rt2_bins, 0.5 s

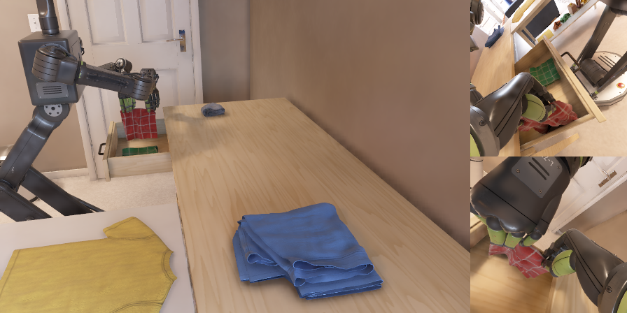R 353 262 822, 0 4 -100, 1 100 4, 0, tips 16 36 124, 22 49 125, 3 49 126, -13 47 122, -28 49 109. L 236 261 825, -2 4 -100, 0 100 4, 0, tips 15 -33 124, 21 -47 124, 2 -47 125, -12 -47 122, -27 -49 109. Base. Camera 364 -1709 1423, 19 89 -41, 98 -22 -2

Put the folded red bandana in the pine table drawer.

0 128 105 116 138 128 128 254 128 128 128 128 128 128 128 128 128 128 128 128 128 128 128 128 104 114 139 129 128 255 128 128 128 128 128 128 128 128 128 128 128 128 128 128 128 128 128 128
